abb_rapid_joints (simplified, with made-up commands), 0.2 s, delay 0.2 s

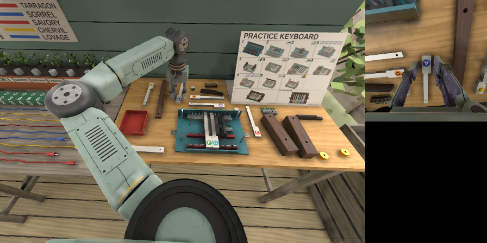R joints -53 98 84 96 82 94 144, 754 44 34, 0 0 -100, 12 99 0, 35. Torso joints 574. Base. Camera 232 3 496, 62 2 -78, 4 -100 0
MoveAbsJ [-53.2,97.9,84.5,95.5,81.6,94.5,143.8], v10, fine, tool0;
g_MoveTo 34.7;
Set_torso [573.5];
Set_base [0.0,0.0,0.0];

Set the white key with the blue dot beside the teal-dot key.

MoveAbsJ [-53.2,97.4,85.1,95.8,82.2,93.8,143.7], v20, fine, tool0;
Set_base [0.0,-0.2,0.0];
